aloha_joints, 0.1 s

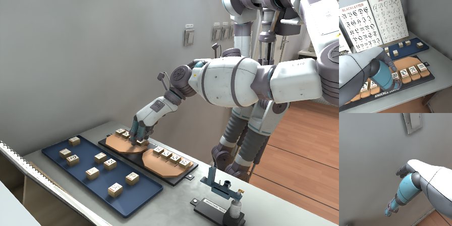R joints -9 12 -54 137 -75 -107 133, 335 -85 145, 82 -3 -58, -4 -100 0, 119, tips 21 -14 152, 30 130 154, 6 130 155. L joints 48 62 -73 119 14 -70 115, 588 285 38, 23 -22 -95, -77 -63 -3, 22, tips 22 -28 153, 23 -87 155, 9 -55 84. Torso joints 568. Base. Camera 684 1030 474, -23 -88 -41, -97 23 4
[0.836, 1.084, -1.273, 2.075, 0.237, -1.225, 2.011, 0.19, 0.022, -0.028, 0.153, 0.023, -0.087, 0.155, 0.009, -0.055, 0.084, -0.158, 0.201, -0.935, 2.396, -1.302, -1.870, 2.329, 1.00, 0.021, -0.014, 0.152, 0.030, 0.130, 0.154, 0.006, 0.130, 0.155, 0.568, 0.000, 0.000, 0.000]

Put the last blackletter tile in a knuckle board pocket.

[0.836, 1.084, -1.273, 2.074, 0.237, -1.225, 2.011, 0.19, 0.021, -0.028, 0.153, 0.022, -0.087, 0.155, 0.008, -0.055, 0.091, -0.157, 0.201, -0.935, 2.396, -1.302, -1.870, 2.328, 1.00, 0.021, -0.014, 0.152, 0.030, 0.130, 0.154, 0.006, 0.130, 0.155, 0.568, 0.000, 0.000, 0.000]
